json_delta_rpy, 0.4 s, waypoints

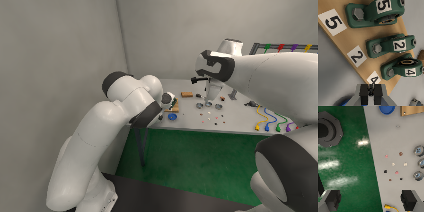R 538 -138 338, 9 12 -99, 99 -7 8, 80. L 694 116 82, 65 9 -75, 72 -40 57, 7. Camera -80 16 725, 76 15 -64, 19 -98 0

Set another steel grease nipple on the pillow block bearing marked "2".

{"right": {"position": {"x": 0.1, "y": 0.1, "z": -0.1}, "rotation": {"roll": 0.0, "pitch": 0.1, "yaw": 0.0}}, "left": {"position": {"x": 41.7, "y": 5.1, "z": 21.8}, "rotation": {"roll": -28.8, "pitch": 7.1, "yaw": 29.5}, "grip": 0.06}}
